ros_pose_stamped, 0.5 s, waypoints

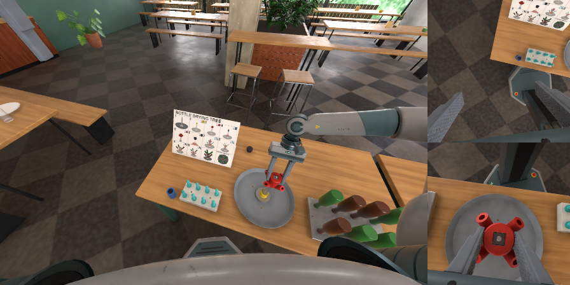R 395 -301 223, -38 15 -91, 38 93 0, 51. L 447 358 724, 0 0 -100, 0 -100 0, 128. Base. Camera 131 -6 818, 64 -5 -77, -7 -100 0
right_pose: {position: {x: 0.3954, y: -0.3013, z: 0.2225}, orientation: {x: -0.188, y: -0.960, z: -0.038, w: 0.206}}
right_gripper: {position: 0.0511}
left_pose: {position: {x: 0.4474, y: 0.3576, z: 0.7236}, orientation: {x: 1.000, y: 0.001, z: -0.001, w: 0.000}}
left_gripper: {position: 0.1280}
base: {forward: 0.0000, left: 0.0000, turn_left: 0.000}

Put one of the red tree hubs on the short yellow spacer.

right_pose: {position: {x: 0.3954, y: -0.3013, z: 0.1175}, orientation: {x: -0.189, y: -0.960, z: -0.038, w: 0.204}}
right_gripper: {position: 0.0377}
left_pose: {position: {x: 0.4473, y: 0.3574, z: 0.7237}, orientation: {x: 1.000, y: 0.001, z: 0.000, w: 0.000}}
